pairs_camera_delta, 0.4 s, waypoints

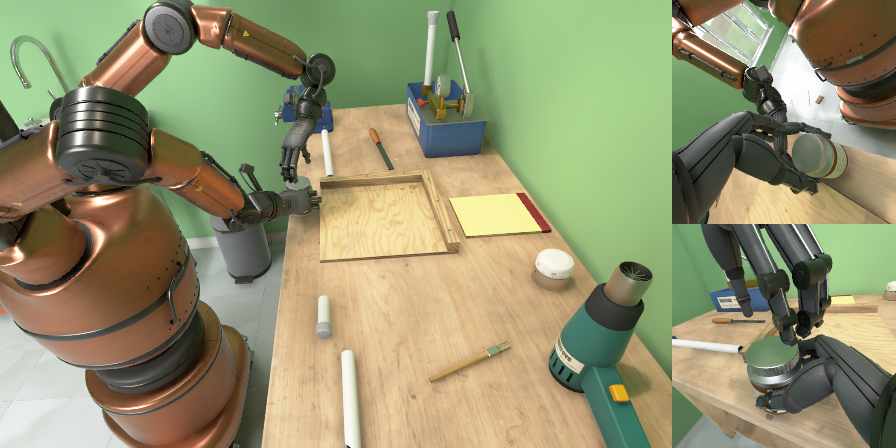R -90 -67 921, 1 -10 99, 100 -6 -2, 58, tips 12 5 105, 17 75 105, 3 76 105, -10 73 102. L -90 -131 875, 7 78 62, 48 -57 66, 76, tips 13 5 105, 18 -83 105, 3 -84 105, -10 -84 102. Camera 573, -7 -78 -63

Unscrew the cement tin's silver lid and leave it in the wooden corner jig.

R: position x=-3 y=+12 z=+9 rotation rx=+0.3 ry=+0.1 rz=-0.1 grip=-14 thumb thumb_x=+0 thumb_y=+13 thumb_z=-1 index index_x=+0 index_y=-7 index_z=+0 middle middle_x=+0 middle_y=-4 middle_z=+0 ring ring_x=+1 ring_y=-1 ring_z=+0 | L: position x=+0 y=+0 z=+0 grip=-1 thumb thumb_x=+0 thumb_y=-1 thumb_z=+0 index index_x=+0 index_y=+0 index_z=+0 middle middle_x=+0 middle_y=+1 middle_z=+1 ring ring_x=+0 ring_y=+0 ring_z=+0
